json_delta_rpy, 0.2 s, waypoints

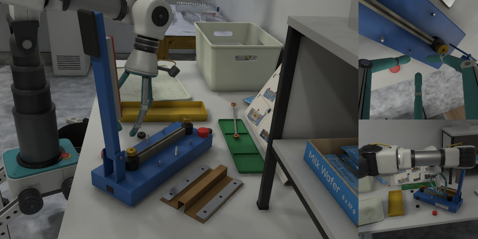R 137 -663 824, -28 -12 -95, -86 -42 31, 35, tips 0 -24 200, 21 12 200, -21 12 200. Base. Camera -184 -1440 1282, 46 76 -45, 87 -50 4

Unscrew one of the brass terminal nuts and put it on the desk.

{"arm": {"position": {"x": -20.8, "y": -64.2, "z": 2.0}, "rotation": {"roll": -1.1, "pitch": 1.3, "yaw": -0.2}, "thumb": {"thumb_x": 0.0, "thumb_y": 0.5, "thumb_z": -0.7}, "index": {"index_x": 0.1, "index_y": 0.0, "index_z": -0.1}, "middle": {"middle_x": 0.0, "middle_y": -0.2, "middle_z": -0.4}}, "base": {"forward": 0.1, "left": 0.2, "turn_left": 0.0}}
